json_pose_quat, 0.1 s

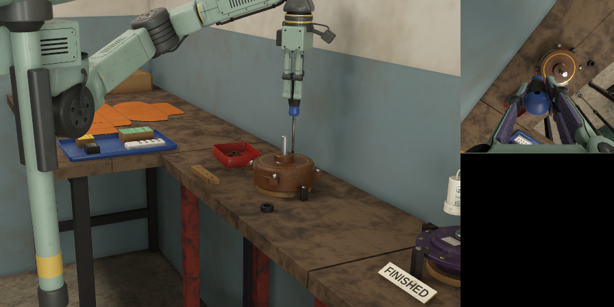R 733 -198 1018, 0 2 -100, -93 -36 0, 31. Base. Camera -400 -1068 1282, 69 66 -28, 69 -72 0
{"arm": {"position": [0.733, -0.198, 1.018], "rotation": [0.006, -0.823, 0.567, 0.005], "gripper": 0.031}, "base": [0.000, 0.000, 0.000]}

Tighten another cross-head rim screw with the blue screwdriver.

{"arm": {"position": [0.733, -0.198, 1.016], "rotation": [0.008, -0.655, 0.755, 0.008], "gripper": 0.022}}
